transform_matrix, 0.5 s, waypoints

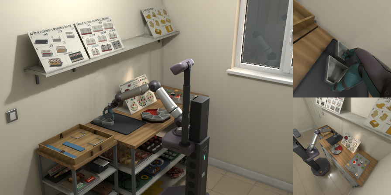R 726 120 73, 0 0 -100, 100 1 0, 88, tips 15 -5 124, 24 98 125, 6 98 125, -9 40 65, -21 39 60. Base. Camera -1193 2254 1406, 54 -76 -37, -82 -58 0
matrix: -0.015 1.000 0.003 0.726 1.000 0.015 0.002 0.120 0.002 0.003 -1.000 0.073; gripper: 0.088; thumb: 0.015 -0.005 0.124; index: 0.024 0.098 0.125; middle: 0.006 0.098 0.125; ring: -0.009 0.040 0.065; little: -0.021 0.039 0.060
base: 0.000 0.000 0.000

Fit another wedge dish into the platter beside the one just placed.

matrix: -0.015 1.000 -0.003 0.724 1.000 0.015 0.005 0.119 0.005 -0.003 -1.000 0.040; gripper: 0.087; thumb: 0.015 -0.004 0.124; ring: -0.009 0.040 0.066
